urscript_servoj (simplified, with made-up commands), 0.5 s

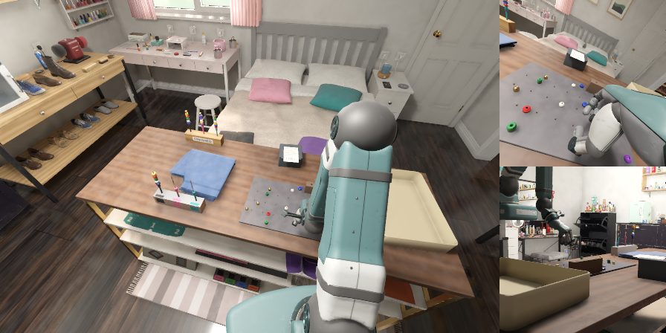R joints 17 39 143 -41 24, 435 -90 903, 17 21 -96, 81 -59 1, 15, tips 17 25 106, 17 68 108, 6 43 74. Torso joints 722. Base. Head -8 47. Camera -7 162 1677, 69 -10 -72, -14 -99 0
servoj([0.2963, 0.6789, 2.4937, -0.7213, 0.4161])
rq_move(215)
set_thumb([0.017, 0.025, 0.106])
set_index([0.017, 0.068, 0.108])
set_middle([0.006, 0.043, 0.074])
set_torso([0.722])
set_base([0.000, 0.000, 0.0000])
set_head([-0.1408, 0.8133])

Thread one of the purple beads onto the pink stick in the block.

servoj([0.6116, 0.8009, 2.4718, -0.8197, 0.4023])
set_index([0.017, 0.068, 0.107])
set_middle([0.007, 0.043, 0.074])
set_base([0.000, 0.000, 0.0002])
